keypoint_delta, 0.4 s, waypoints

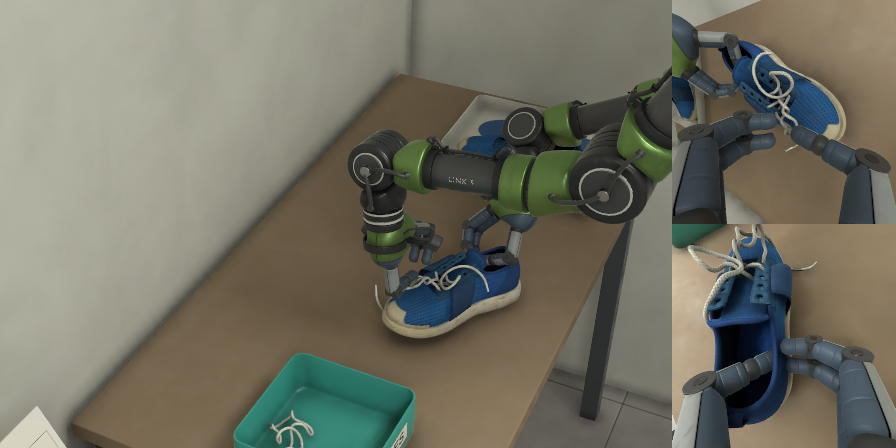R 221 1158 1479, -58 75 -33, -48 1 88, 1, tips 0 -11 128, 12 5 129, -12 8 131. L 118 1093 1377, 41 83 37, -39 53 -75, 13, tips 0 15 129, 12 -15 130, -12 -15 130. Base. Camera 1213, -1 59 81, 100 1 0

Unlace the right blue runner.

R506508500496499504500499496t500515490i500490494m500486491 L505519486504494514490487526t500501501i500500501m500500501 B500500500
